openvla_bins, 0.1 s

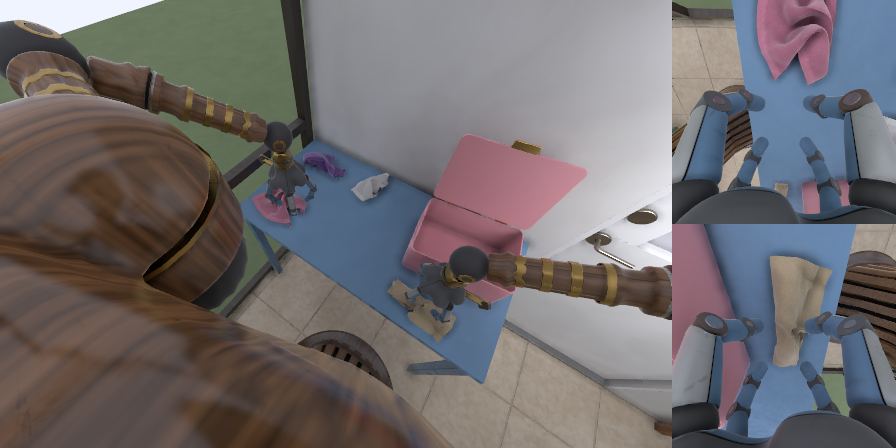R 303 233 784, 1 51 86, -98 16 -8, 84, tips 0 -52 179, 52 0 179, 0 52 179, -52 0 179. L -160 -90 898, 0 53 85, -18 -84 52, 80, tips 0 50 179, 49 0 179, 0 -50 178, -50 0 179. Base. Head 35 58. Camera 1685, 0 -53 -85

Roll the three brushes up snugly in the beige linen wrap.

127 131 132 134 132 126 110 128 128 128 128 128 128 128 128 128 128 128 128 128 128 128 128 128 128 104 128 128 128 128 128 128 128 128 128 128 128 128 128 128 128 128 128
